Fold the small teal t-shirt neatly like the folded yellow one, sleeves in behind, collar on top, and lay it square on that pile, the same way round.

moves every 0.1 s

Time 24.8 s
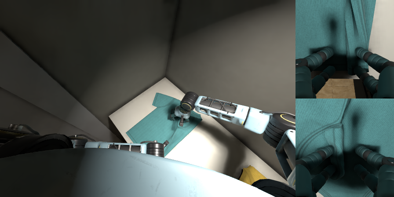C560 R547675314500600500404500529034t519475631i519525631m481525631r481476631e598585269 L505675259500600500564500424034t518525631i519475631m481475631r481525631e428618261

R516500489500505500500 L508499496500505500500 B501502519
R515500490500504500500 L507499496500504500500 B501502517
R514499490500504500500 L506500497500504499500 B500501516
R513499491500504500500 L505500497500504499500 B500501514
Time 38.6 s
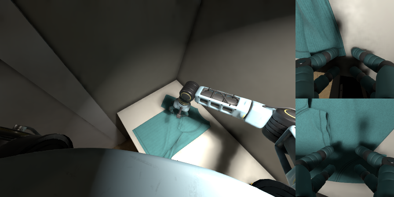C560 R543663320500600500408500539034t519475631i519525631m481525631r481475631e597583272 L516678237500600500569500427017t518517631i519484630m481484630r481516630e440620250

Lt500494498i500509497m500510497r500490497
Lt500499501i500499502m500498502r500502502
Lt500497499i500504499m500504499r500496499
Lt500499501i500500502m500500502r500500502
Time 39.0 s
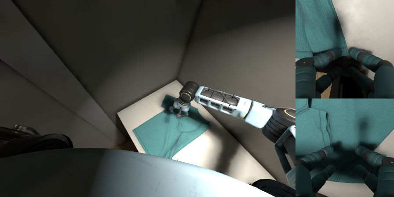C560 R543663320500600500408500539034t519475631i519525631m481525631r481475631e597583272 L516678237500600500569500427009t518514630i519488630m481489630r481512630e440620250

Lt500497501i500502501m500502501r500498501
Lm500502501r500498501
Lt500496501i500503501m500504501r500496501
Lt500495500i500504500m500504500r500496500
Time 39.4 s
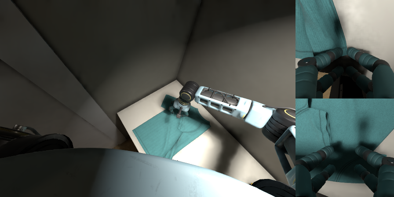C560 R543663320500600500408500539034t519475631i519525631m481525631r481475631e597583272 L516678237500600500569500427004t518510632i519490631m481491631r481509631e440620250

Lt500494499m500505500r500495500
Lt500494500i500505500m500505500r500495500
Lt500495500m500505500r500495500
Lt500495500i500505500m500506500r500494500
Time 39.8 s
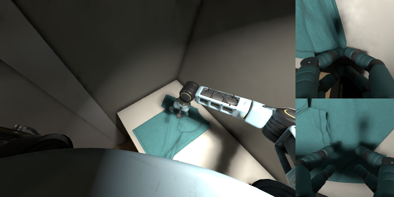C560 R543663320500600500408500539034t519475631i519525631m481525631r481475631e597583272 L516677237500600500569500428000t518506632i519491632m481493632r481507632e440620250

Lt500494499i500504499m500507499r500493499
Lt500487493i500518491m500519490r500481490
Lt500477486i500533479m500533477r500467477
Lt500472480i500541468m500542465r500458465
hold
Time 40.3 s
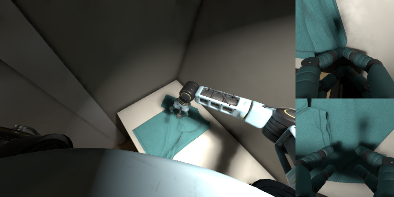C560 R543663320500600500408500539034t519475631i519525631m481525631r481475631e597583272 L516678237500600500569500428000t519502631i519493631m481495632r481505632e440620250

hold
Lm500540466
hold
Lr500460466
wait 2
L500499499
L500497499
L501495499
L501493500
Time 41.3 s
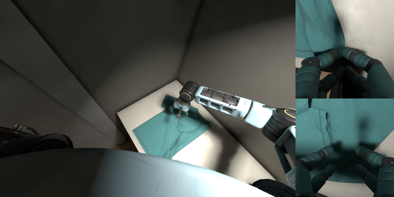C560 R543663320500600500408500539034t519475631i519525631m481525631r481475631e597583272 L516677237500600500569500427000t519502630i519493631m481495632r481505632e440620250

L501491500
L500490500
L500490500
L500491500
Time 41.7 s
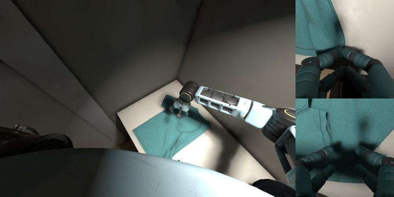C560 R543663320500600500408500539034t519475631i519525631m481525631r481475631e597583272 L516673238500600500569500427000t519502630i519493631m481495632r481505632e441620249

L500492500t500501500i500505499m500503498r500497498
L500494500
L500496500t500499499i500507498m500505497r500495497
Lt500492496i500515493m500515492r500485492
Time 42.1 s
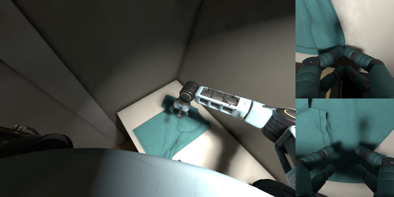C560 R543663320500600500408500539034t519475631i519525631m481525631r481475631e597583272 L516672238500600500569500427000t519505631i519493632m481494632r481506632e441620249

Lm500514493r500486493
Lt500494497i500510495m500510495r500490495
Lt500498499i500504498m500504498r500496498
Lt500499499m500503498
hold
Lm500505497r500495497
Lt500497498i500506497m500506497
L499500500501499501500t500498499i500504498m500504498r500496498
L499500501503498502500t500505500i500497499m500497499r500503499
L498501503505498504500t500511501i500490500m500489500r500511500
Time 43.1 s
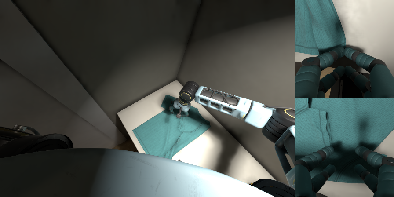C560 R543663320500600500408500539034t519475631i519525631m481525631r481475631e597583272 L516671238499600501569502428000t519506631i519493631m481493631r481507631e442620249

L498501504506498505500t500513500i500488500m500487500r500513500
L497501504506498506500m500490500
L497501504506498506500t500504500i500495500r500505500
L497501504506497506500
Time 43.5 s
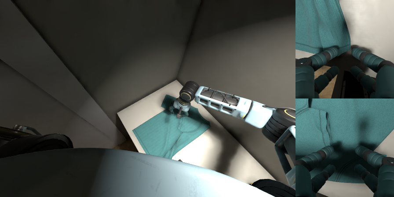C560 R543663320500600500408500539034t519475631i519525631m481525631r481475631e597583272 L516672240492599508571511430021t519519631i519482631m481482631r481518631e444620249

L497501504506497506500
L498501504506497506500m500501500
L497502504506498506500i500501500
L498502503505498505500t500499500r500499500
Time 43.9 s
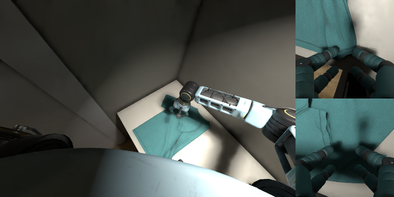C560 R543663320500600500408500539034t519475631i519525631m481525631r481475631e597583272 L515672242485598514572520434021t519519631i519481631m481482631r481518631e448619248

L498504502
L499505500
L499506500
L499506499
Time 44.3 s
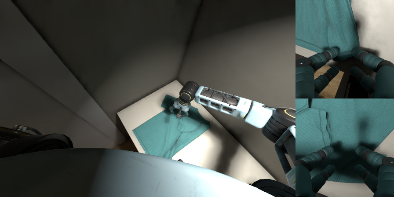C560 R543663320500600500408500539034t519475631i519525631m481525631r481475631e597583272 L514674242482597516572524435019t519518631i519482631m481482631r481518631e449619247

L499506499e501500504
L499506499
L499506500
L500505499
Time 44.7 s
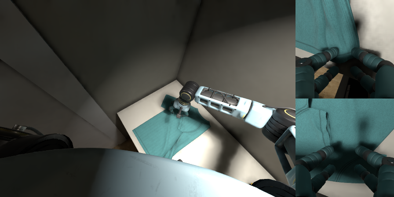C560 R543663320500600500408500539034t519475631i519525631m481525631r481475631e597583272 L514676242482597516572524435019t519518631i519482631m481482631r481518631e449619248

L502503497499499499500
L504501496498497498500
L504501495498497497500
L504501495498496497500
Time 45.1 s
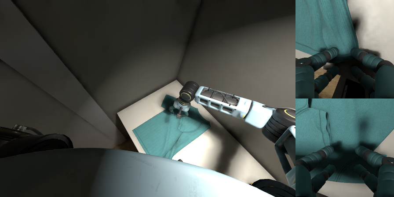C560 R543663320500600500408500539034t519475631i519525631m481525631r481475631e597583272 L516677241483598514574522436018t518516631i519482631m481482631r481518631e450619248

L504501495498497497500
L505501495498497497500t500502500
L505501495498497497500
L505501495498496497500
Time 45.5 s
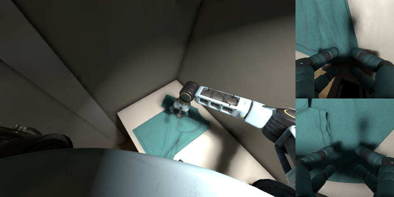C560 R543663320500600500408500539034t519475631i519525631m481525631r481475631e597583272 L518677240486598512577518438018t518516631i519482631m481482631r481517631e450619247

L504501495498496497500t500503501
L504501495498496497500
L504500495498497497500
L505500495498497498500
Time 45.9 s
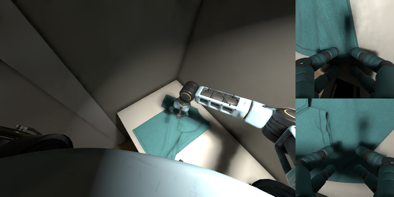C560 R543663320500600500408500539034t519475631i519525631m481525631r481475631e597583272 L519677238489599509580514442018t518517631i519482631m481482631r481517631e450619245

L505501495498497498500
L504501496497497497500
L501502498496498495500
L499502499495499493500t500503501
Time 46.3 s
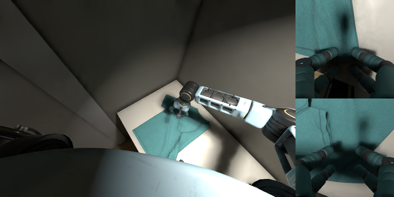C560 R543663320500600500408500539034t519475631i519525631m481525631r481475631e597583272 L521677237492600505582509444019t518517631i519482631m481482631r481517631e449619245

L498502500495500492500
L498502500496500494500
hold
hold
